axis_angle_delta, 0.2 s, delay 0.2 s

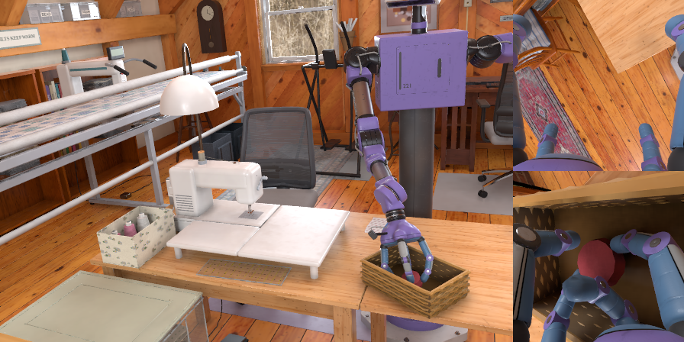R 816 -170 41, 57 15 -81, -82 20 -54, 0, tips 0 -45 179, 34 0 181, 0 -26 114, -34 0 181. L 466 404 557, 40 -3 -91, -10 -100 -1, 195, tips 0 110 179, 110 0 179, 0 -110 179, -110 0 179. Camera 2128 -416 856, -94 -14 -32, -12 99 -9

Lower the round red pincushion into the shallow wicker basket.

right position: 0.0 0.0 -0.8; rotation: -0.38 -0.91 -0.15 0.1; index: -0.4 0.0 -0.1; middle: 0.0 0.0 0.0; ring: 0.5 0.0 -0.1
